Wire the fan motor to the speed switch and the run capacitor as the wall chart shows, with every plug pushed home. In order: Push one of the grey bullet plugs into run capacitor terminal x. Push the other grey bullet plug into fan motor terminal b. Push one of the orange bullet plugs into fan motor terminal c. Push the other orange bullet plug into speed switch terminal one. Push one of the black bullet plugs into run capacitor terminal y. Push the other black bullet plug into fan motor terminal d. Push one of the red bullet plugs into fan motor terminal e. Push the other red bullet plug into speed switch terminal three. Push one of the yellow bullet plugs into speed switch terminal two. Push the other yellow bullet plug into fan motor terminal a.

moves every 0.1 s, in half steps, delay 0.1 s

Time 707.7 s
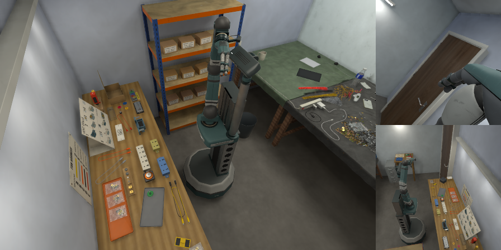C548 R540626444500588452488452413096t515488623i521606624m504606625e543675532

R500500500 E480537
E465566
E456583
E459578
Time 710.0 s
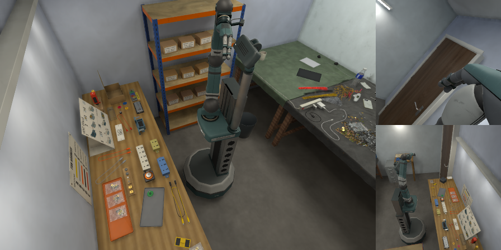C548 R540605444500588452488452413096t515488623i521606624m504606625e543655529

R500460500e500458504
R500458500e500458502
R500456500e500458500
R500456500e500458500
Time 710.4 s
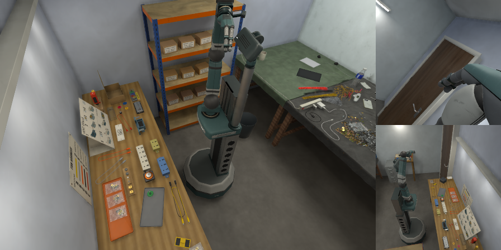C548 R540596444500588452488452413096t515488623i521606624m504606625e542646529

R500458500e500458502
R500460500e500458504
R500458500e500458502
R500456500e500458498
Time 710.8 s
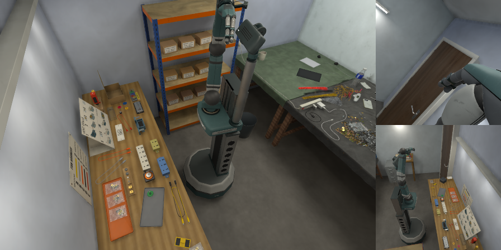C548 R540587444500588452488452413096t515488623i521606624m504606625e543637530

R500458500e500458500
R500458500e500458500
R500460502e501458506
R500468502e502460520
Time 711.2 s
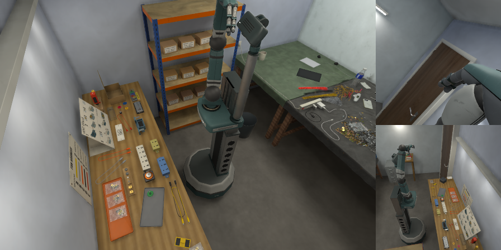C548 R540577444500588452488452413096t515488623i521606624m504606625e543628530

R500480500e502474518
hold
hold
hold
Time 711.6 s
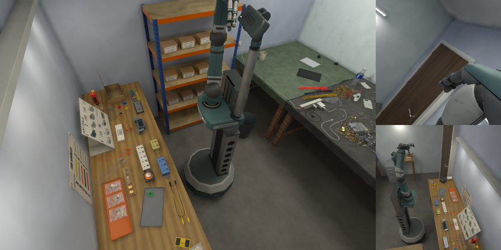C548 R540576444500588452488452413096t515488623i521606624m504606625e543625532

hold
hold
hold
B500500504
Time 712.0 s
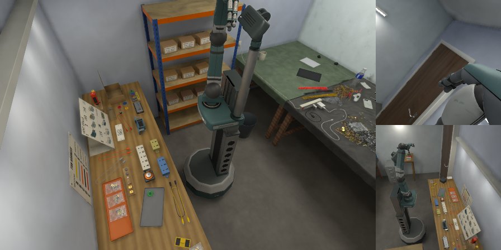C548 R540576444500588452488452413096t515488623i521606624m504606625e543625532

B500500512
B500500521
B500500529
B500500537
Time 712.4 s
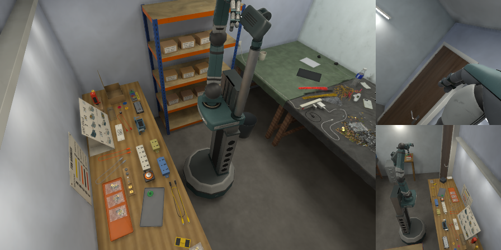C548 R544576444502588452493452412096t515488623i521606624m504606625e542625531

B500500545
B500500552
B500500558
R502500501 B500500564
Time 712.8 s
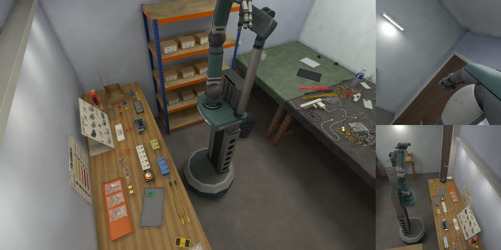C548 R555576443509588453506452412096t515488623i521606624m504606625e540625529

B500500569
B500500574
B500500578
B500500581
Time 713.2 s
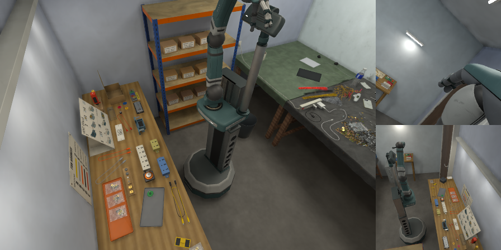C548 R572576444519588456525452416096t515488623i521606624m504606625e538625525

B500500583
B500500585
B500500585
R500500500500500500500 B500500584
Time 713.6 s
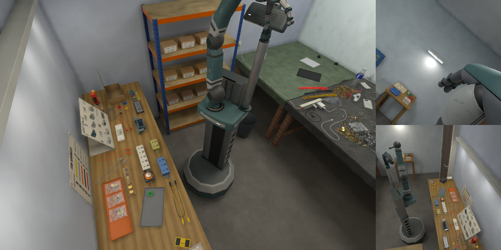C548 R590576451530588462545452424096t515488623i521606624m504606625e537625521

B500500583
B500500581
B500500578
B500500574
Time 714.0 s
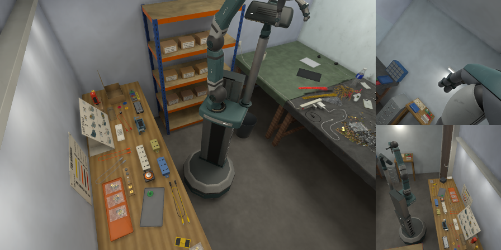C548 R605576461538588471562452437096t515488623i521606624m504606625e537625516

B500500569
B500500564
B500500557
B500500551
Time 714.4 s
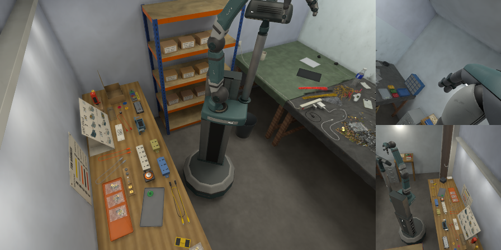C548 R615576471543588478573452450096t515488623i521606624m504606625e538625513

B500500544
B500500536
B500500528
B500500520
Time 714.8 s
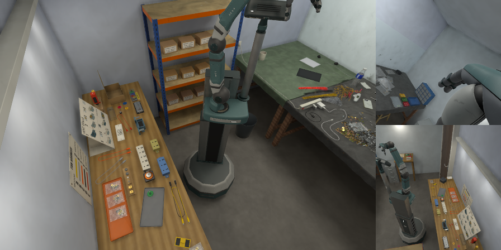C548 R620576478545588483578452459096t515488623i521606624m504606625e539625511

R498498499 B500500512
B502500504
B510500500
B524500499
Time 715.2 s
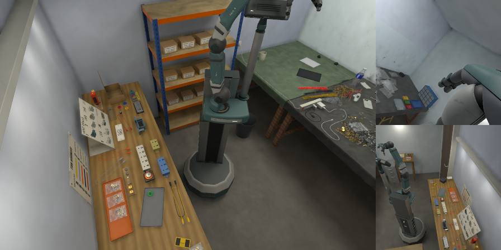C548 R621575479545588484578452460096t515488623i521606624m504606625e539625509

B538500499
R499502486 B549500499
B557500500
B562500500
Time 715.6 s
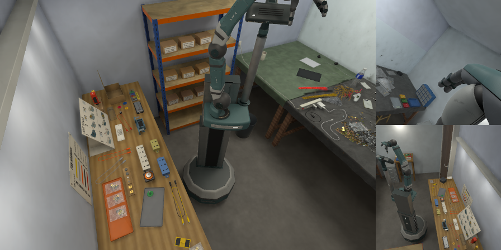C548 R619576458545588484578452460096t515488623i521606624m504606625e537625490

B563500500
B560500500
B554500500
B544500500
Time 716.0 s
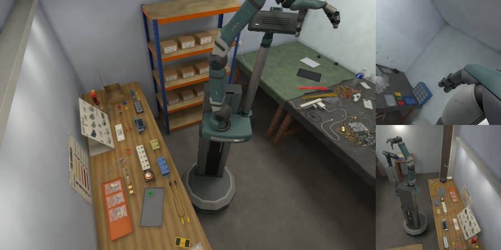C548 R617576432545588484578452460096t515488623i521606624m504606625e535625464

B532500500
B518500500
hold
hold
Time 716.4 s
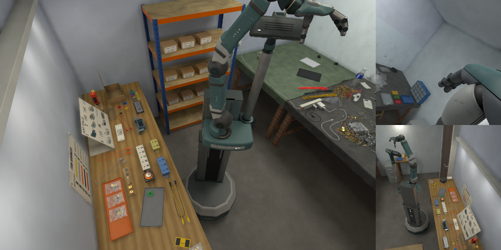C548 R616576423545588484578452460096t515488623i521606624m504606625e534625455

hold
hold
hold
E494499
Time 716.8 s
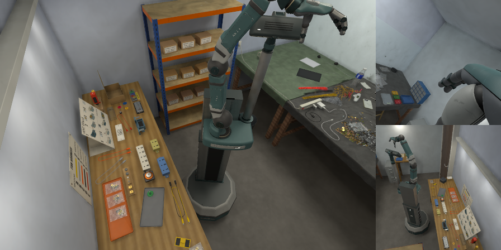C548 R616576424545588484578452460096t515488623i521606624m504606625e534625456

E476499
E447497
E414496
E384495
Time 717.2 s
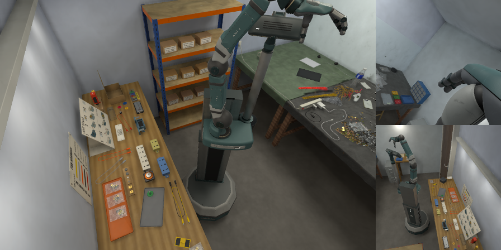C548 R616576424545588484578452460096t515488623i521606624m504606625e534625456

E362494
E348493
E345493
E353493
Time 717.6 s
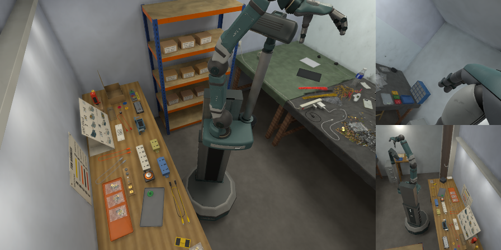C548 R616576424545588484578452460096t515488623i521606624m504606625e534625456

E372494
E399495
E434497
hold
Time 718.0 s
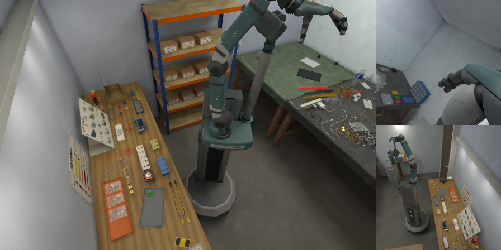C548 R616576424545588484578452460096t515488623i521606624m504606625e534625456

hold
hold
hold
hold
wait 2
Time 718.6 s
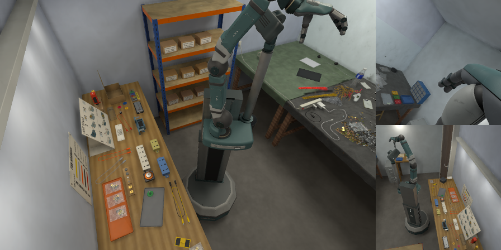C548 R616576424545588484578452460096t515488623i521606624m504606625e534625456

Rm500498500
Ri498500500m500481499
Ri496500500m500456485
Ri495500500m501445462
Rm502460457
Ri498500500m502483470
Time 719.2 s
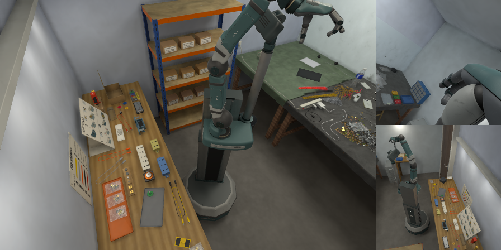C548 R616576424545588484578452460076t515488623i517605624m505552599e534625456

hold
Rm500499494
Rt500501500i500499500m500500495
R509504486502504500500t500512501i500489501
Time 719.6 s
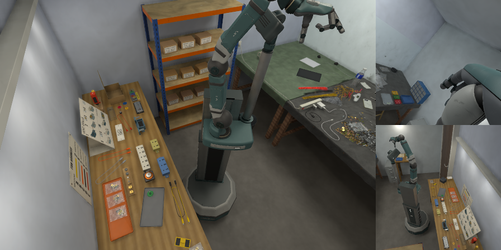C548 R616576424545588484578452460071t515488623i516605624m506543577e534625456

R521510463504512500500t500513501i500487501
R530514445504516500500t500513499i500485495
R530516439504518500500t500511493i500486487
R524516437504518498500t500513485i500487484
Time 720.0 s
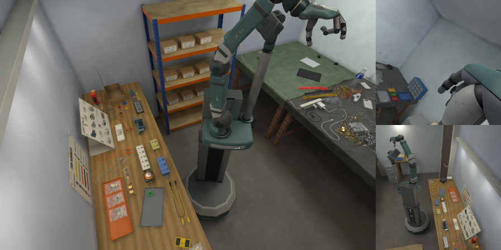C548 R621578416544588483575454452047t515503623i516587622m506544574e538624455

R519516435504518498500t501511484i501490488
R515518433504518500500t501511489i501490495
R515518431504518500500t501511495i501491499
R513520428502518498500t500507499i500495500
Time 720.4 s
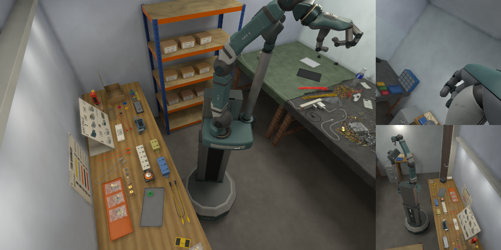C548 R625582402541589480567455441024t517518607i517572608m506544574e543624454

R507520428502518498500t500502500i500497500
R503522428502518498500
R501522426504518498500t500500499i500499500
R497524426504518500500t500501500
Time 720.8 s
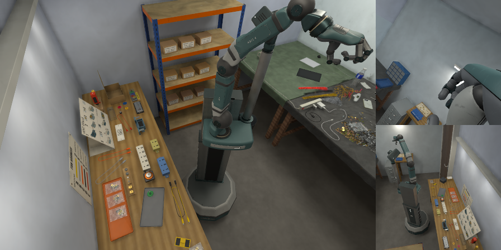C548 R627586387540589477559456432018t517523607i517568608m506543574e546623452

R495524424502518500500t501503499i501496498m500500499
R489524424502518498500t501503500i500499500m500501500
R487524423504518498500t500504499i500496499m500500499
R483526425502518498500t500501501i500502501m500500501
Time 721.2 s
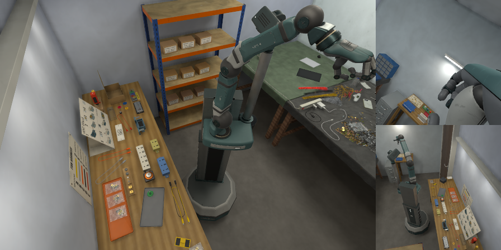C548 R626591372537589475549458424014t517526606i517566607m506544574e550623449

R479528423502518498500
R475528425502518498500t500499500
R473528425502518498500
R469530425504518498500
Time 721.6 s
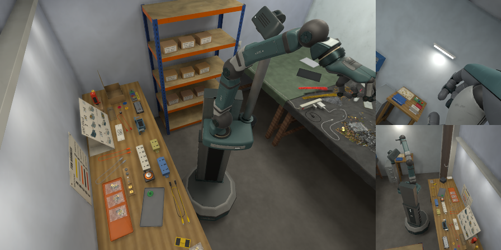C548 R622597356535589472538459417014t517526606i518567608m506544575e552623445

R465530425504518498500
R461530426502518498500
R457530428502518498500
R455532430502518498500
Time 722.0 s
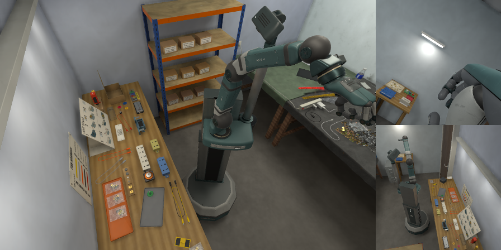C548 R615604340533590470526461412014t517526606i518568608m506544575e554624441

R453534430502518498500
R447534432502518498500
R443534434502518498500
R440534436502518498500
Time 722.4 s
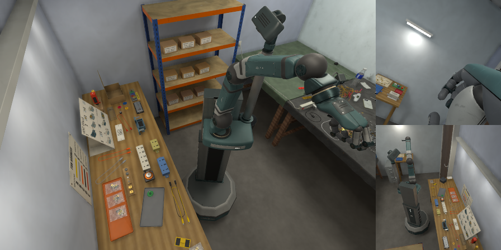C548 R605611326530590468513463408014t517526606i518568608m506544575e554624437

R438536438502518498500
R436536439502518498500
R432536441502518496500
R430536445502518496500
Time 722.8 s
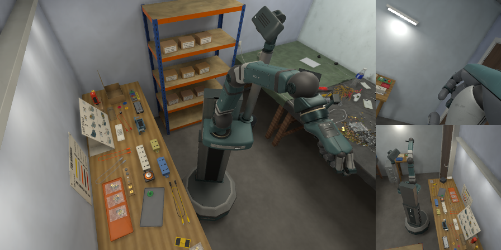C548 R593619313528590466501464407014t517526606i518568608m506544575e554625432

R426538447502518498500
R424538449502518498500
R422540453502518498500
R420540455502518496500
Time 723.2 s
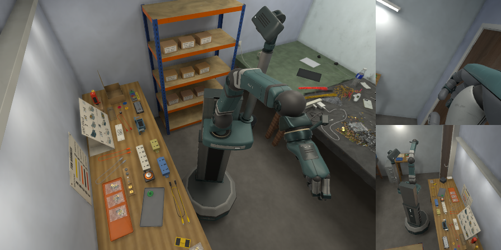C548 R578627302525590464487466407014t517526606i518568608m506544575e553626427

R416540459502518496500
R413540463500518498500
R411542465500518498500
R411542469502518496500
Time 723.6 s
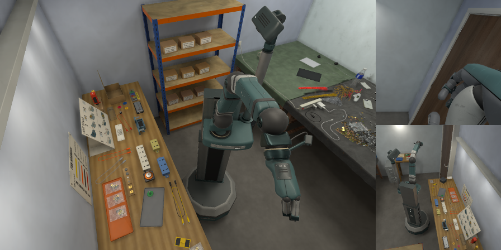C548 R561635293523590462474468409014t517526606i518568608m506544575e550627423

R411540471502518496500
R407542474502518498500
R405542478500518498500
R405544482500518496500
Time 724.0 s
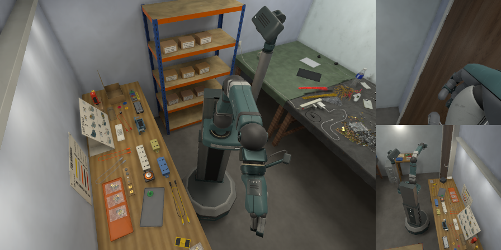C548 R542644287520590461462470413014t517526606i518568608m506544575e547629419

R404544486500518496500
R404544490500518496500
R404544494502518496500
R402544498502518496500
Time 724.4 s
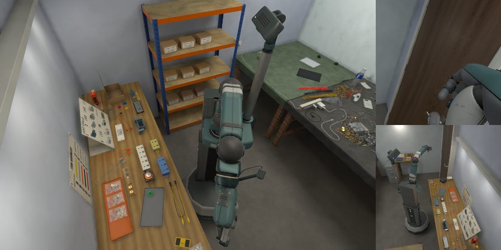C548 R520655284517589459448473419014t517526606i518568608m506544575e542630416

R400546500500518498500
R400546504500518498500
R402546508500518496500
R401546512500518496500
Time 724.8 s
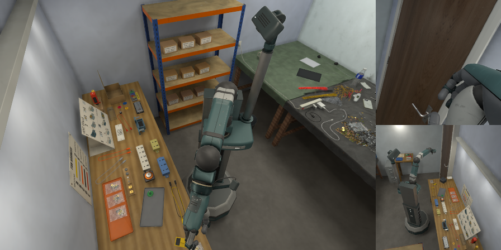C548 R502664284514589457438474426014t517526606i518568608m506544575e537632413

R401544516500518498500
R401546522500518498500
R403546524500518496500
R405548528500518496500
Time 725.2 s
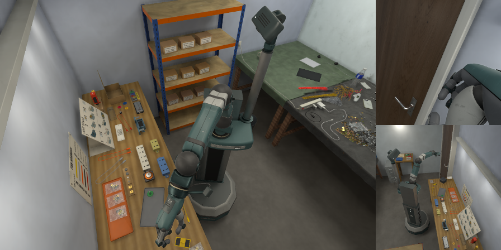C548 R482673287511589456428476435014t517526606i518568608m506544575e532634411

R403548532500518496500
R405546536500518496500
R406548538500518496500
R408548542500518498500
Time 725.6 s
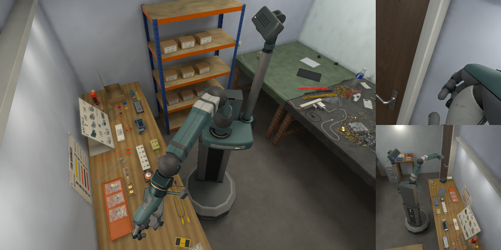C548 R463684294507589455419479445014t517526606i518568608m506544575e525636410

R410548547500518498500
R412546551498518496500
R412546553498518496500
R414548557500518496500
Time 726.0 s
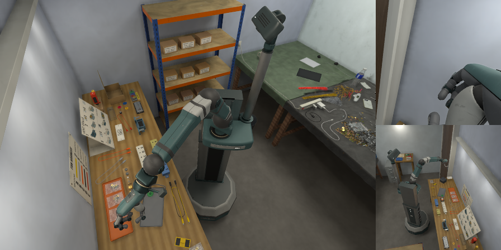C548 R444694303503588453412481457014t517526606i518568608m506544575e519639411

R416548559500518496500
R419548563498518498500
R423548567498518498500
R425548569498518496500
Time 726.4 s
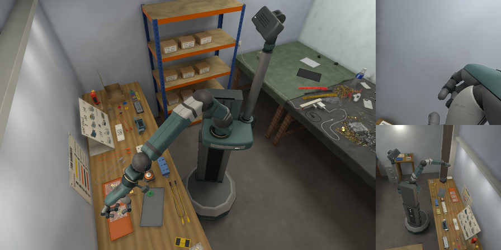C548 R425705317499588453406483471014t517526606i518568608m506544575e512641412

R425548571500518496500
R429548573500518496500
R433548577498518498500
R452536560498514498500
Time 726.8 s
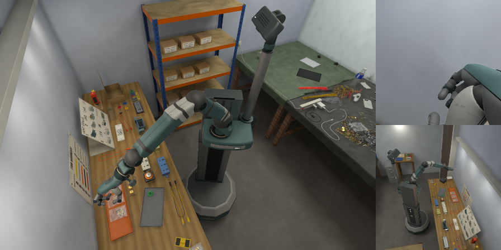C548 R410716332495588452402486484014t517526606i518568608m506544575e506644415

R477516529
R494502508
hold
hold
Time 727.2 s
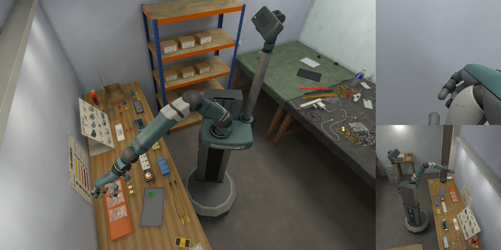C548 R407718336494588452402486487014t517526606i518568608m506544575e504644416

R500500502500500500500
R494504508500502500500
R475522535500508498500
R453540566498514498500
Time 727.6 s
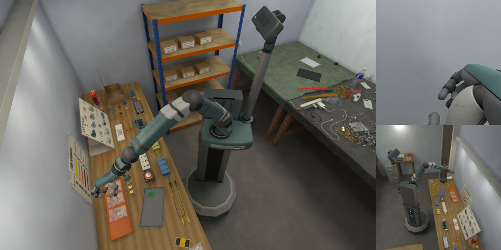C548 R406718337494588452402486488014t517526606i518568608m506544575e503645416

R445548582498518498500
R447546586498518496500
R453548588498518496500
R454548590498518498500
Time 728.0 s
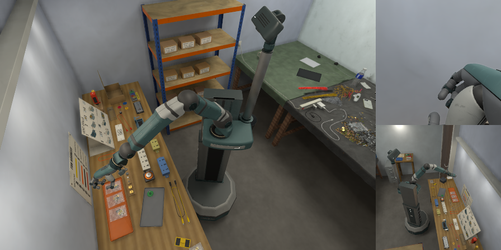C548 R395728354490587452401489501014t517526606i518568608m506544575e497648421

R456546592498518498500
R460546593498518498500
R464546595498520498500
R468546597498520496500
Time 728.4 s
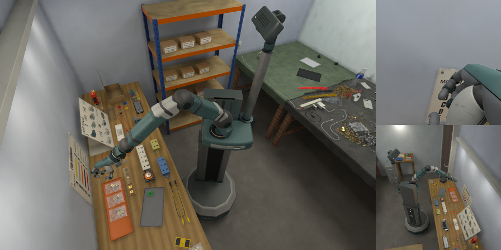C548 R386738373485587453401490514014t517526606i518568608m506544575e491651426

R470546597498518498500
R474546597498518498500
R480546597498518498500
R482544599498518498500
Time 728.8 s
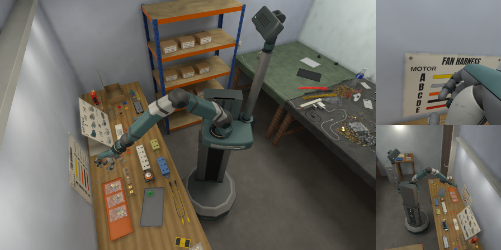C548 R380748393480586453404493528014t517526606i518568608m506544575e486654432

R486544600498518498500
R490544600498520498500
R494544600496520498500
R496544598498520498500
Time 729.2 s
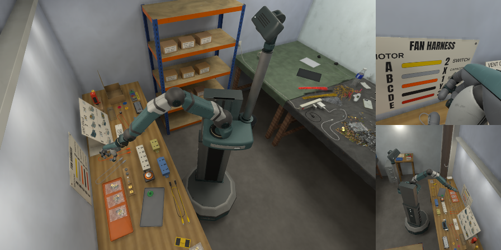C548 R377758413475586455409495541014t517526606i518568608m506544575e482657439

R500544598498518498500
R504544598498518498500
R510542598498518498500
R512540595498518498500
